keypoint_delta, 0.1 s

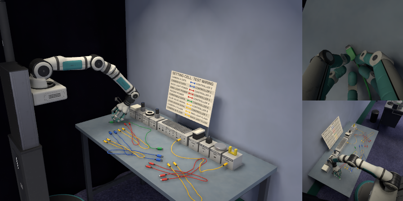R -282 890 2031, -59 80 -3, 80 60 2, 24, tips 0 -20 147, 19 -6 147, 11 16 146, -12 16 147, -19 -6 147. Base. Camera 1748, 0 34 94, 100 0 0

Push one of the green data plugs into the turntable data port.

R490518501491492501497499501t500500500i500500500m500500500r500500500l500500500 B500500500
